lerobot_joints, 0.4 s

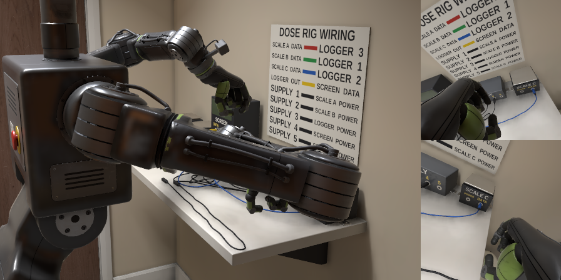R joints 73 37 -92 126 30 -87 108, 438 -74 77, 9 21 -97, 98 -21 4, 10, tips 18 29 106, 17 65 108, 6 43 74, -10 40 66, -21 39 60. L joints 103 42 -85 126 63 -90 101, 458 98 265, 12 -20 -97, -97 -25 -7, 10, tips 17 -29 106, 17 -65 108, 6 -43 74, -10 -40 66, -21 -39 59. Torso joints 455. Base. Camera -152 -878 504, 47 85 -25, 88 -48 1
{"right_j1.pos": 72.8, "right_j2.pos": 37.1, "right_j3.pos": -91.8, "right_j4.pos": 126.4, "right_j5.pos": 30.3, "right_j6.pos": -86.6, "right_j7.pos": 107.7, "right_grip.pos": 10, "right_thumb_x.pos": 17.5, "right_thumb_y.pos": 29.4, "right_thumb_z.pos": 106.4, "right_index_x.pos": 17.5, "right_index_y.pos": 64.9, "right_index_z.pos": 107.9, "right_middle_x.pos": 6.4, "right_middle_y.pos": 43.3, "right_middle_z.pos": 74.4, "right_ring_x.pos": -9.8, "right_ring_y.pos": 40.0, "right_ring_z.pos": 65.7, "right_little_x.pos": -21.4, "right_little_y.pos": 38.9, "right_little_z.pos": 59.6, "left_j1.pos": 103.3, "left_j2.pos": 42.3, "left_j3.pos": -85.2, "left_j4.pos": 125.9, "left_j5.pos": 63.4, "left_j6.pos": -89.6, "left_j7.pos": 101.1, "left_grip.pos": 11, "left_thumb_x.pos": 17.3, "left_thumb_y.pos": -29.1, "left_thumb_z.pos": 106.5, "left_index_x.pos": 17.4, "left_index_y.pos": -65.3, "left_index_z.pos": 108.0, "left_middle_x.pos": 6.1, "left_middle_y.pos": -43.3, "left_middle_z.pos": 73.7, "left_ring_x.pos": -9.6, "left_ring_y.pos": -40.4, "left_ring_z.pos": 65.6, "left_little_x.pos": -21.2, "left_little_y.pos": -39.1, "left_little_z.pos": 59.2, "t1.pos": 455.3, "forward.pos": 0.0, "left.pos": 0.0, "turn_left.pos": 0.0}

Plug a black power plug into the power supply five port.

{"right_j1.pos": 72.8, "right_j2.pos": 37.4, "right_j3.pos": -91.8, "right_j4.pos": 126.6, "right_j5.pos": 30.3, "right_j6.pos": -86.5, "right_j7.pos": 107.6, "right_grip.pos": 11, "right_thumb_x.pos": 17.3, "right_thumb_y.pos": 29.7, "right_thumb_z.pos": 106.6, "right_index_x.pos": 17.7, "right_index_y.pos": 64.9, "right_index_z.pos": 107.1, "right_middle_x.pos": 6.3, "right_middle_y.pos": 43.4, "right_middle_z.pos": 74.6, "right_ring_x.pos": -9.8, "right_ring_y.pos": 39.9, "right_ring_z.pos": 65.7, "right_little_x.pos": -21.0, "right_little_y.pos": 39.1, "right_little_z.pos": 59.4, "left_j1.pos": 103.3, "left_j2.pos": 42.0, "left_j3.pos": -85.2, "left_j4.pos": 125.8, "left_j5.pos": 63.4, "left_j6.pos": -89.7, "left_j7.pos": 101.3, "left_grip.pos": 11, "left_thumb_x.pos": 16.5, "left_thumb_y.pos": -28.6, "left_thumb_z.pos": 105.9, "left_index_x.pos": 17.3, "left_index_y.pos": -64.9, "left_index_z.pos": 108.0, "left_middle_x.pos": 5.8, "left_middle_y.pos": -43.5, "left_middle_z.pos": 73.7, "left_ring_x.pos": -9.6, "left_ring_y.pos": -40.4, "left_ring_z.pos": 65.8, "left_little_x.pos": -20.9, "left_little_y.pos": -39.2, "left_little_z.pos": 59.5, "t1.pos": 455.3, "forward.pos": -2.3, "left.pos": 88.1, "turn_left.pos": 3.4}
